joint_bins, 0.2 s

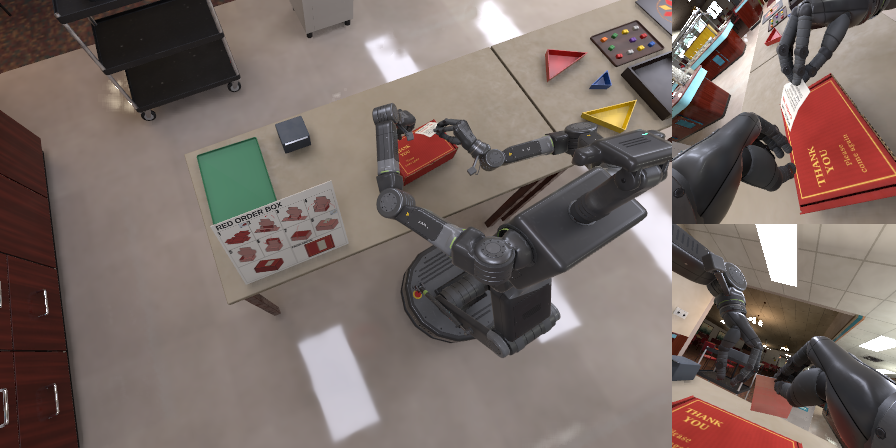R joints 45 39 -82 111 -57 -56 116, 510 -44 190, 80 39 -46, 50 0 87, 0, tips 15 42 124, 21 51 126, 4 54 124, -12 46 121, -27 49 109. L joints 65 16 -50 58 80 -77 -51, 581 58 154, 0 0 -100, -18 98 0, 14, tips 15 -32 124, 21 -61 125, 4 -62 125, -12 -62 122, -27 -64 109. Torso joints 346. Base. Camera 10 654 1309, 32 -15 -94, -51 -86 -3

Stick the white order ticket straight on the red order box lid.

128 117 127 121 128 127 125 0 128 128 128 128 128 128 128 128 128 128 128 128 128 128 128 128 128 128 128 128 128 128 38 128 128 128 128 128 128 128 128 128 128 128 128 128 128 128 129 128 128 128
